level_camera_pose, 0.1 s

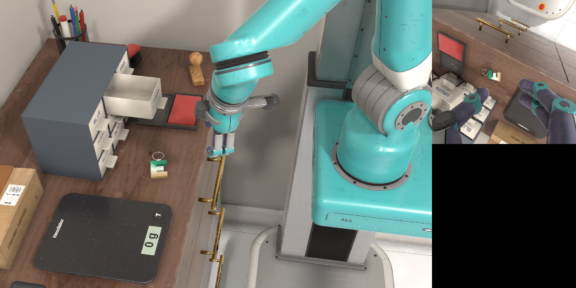R -6 608 610, -17 93 32, 24 36 -90, 34, tips 0 -25 123, 10 24 123, -10 24 123. Camera 792, 0 72 70, 100 0 0
R499652402483593532524536410034t500500500i500500500m500500500

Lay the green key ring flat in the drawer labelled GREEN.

R494656406484596525499525403035i500501500m500501500
